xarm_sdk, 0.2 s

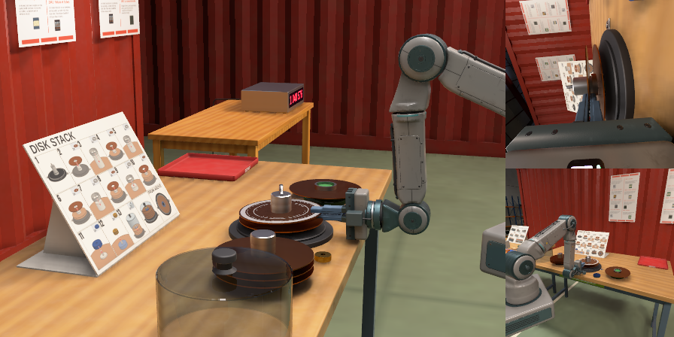R 555 284 59, 85 52 -5, -4 -3 -100, 2. Base. Camera -495 1413 547, 73 -64 -24, -66 -75 0
arm.set_servo_cartesian([554.7, 284.1, 58.6, -92.7, -0.2, -58.5])
arm.set_gripper_position(14)
base.move(0.0, 0.0, 0.0)

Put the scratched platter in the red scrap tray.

arm.set_servo_cartesian([554.1, 283.5, 85.8, -89.6, -0.3, -58.6])
arm.set_gripper_position(4)
